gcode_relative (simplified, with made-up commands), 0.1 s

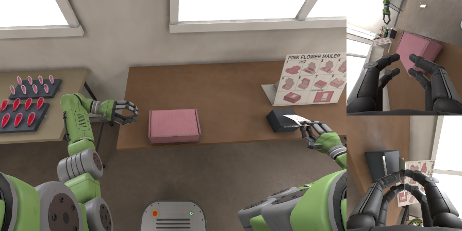R 470 -624 904, 95 5 -31, 31 2 95, 0, tips 18 -3 146, 18 7 146, -18 6 146, -18 -6 145. L 515 181 927, 3 -93 -37, -38 33 -87, 19, tips 19 17 146, 18 -18 146, -18 -17 146, -18 17 146. Base. Head 0 55. Camera 105 -1 1507, 57 0 -82, 0 -100 0

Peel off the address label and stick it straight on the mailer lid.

T1 G91 G1 X0.0 Y0.0 Z0.0 A0.0 B0.0 C0.0 S0.3
